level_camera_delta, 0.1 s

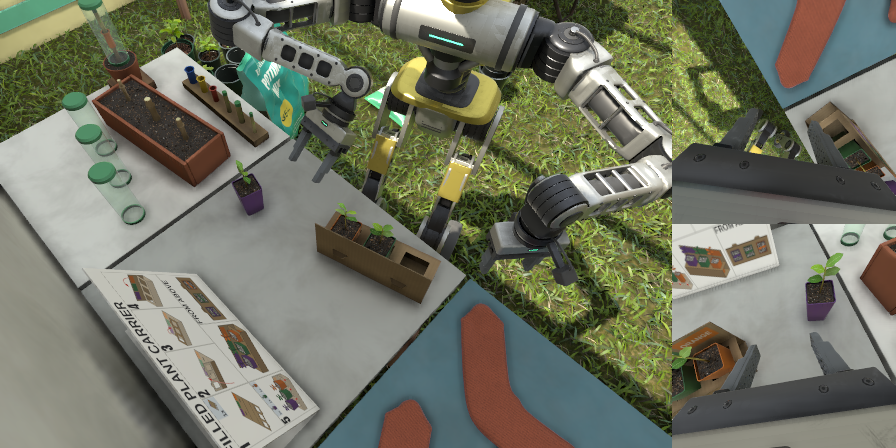R -65 743 596, -52 72 -46, -67 0 75, 70. L 313 711 341, 0 100 0, -100 0 -7, 70. Base. Camera 882, 0 86 52, 100 0 0

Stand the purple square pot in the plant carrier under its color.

R449497512499509501500 L500500500 B500500500
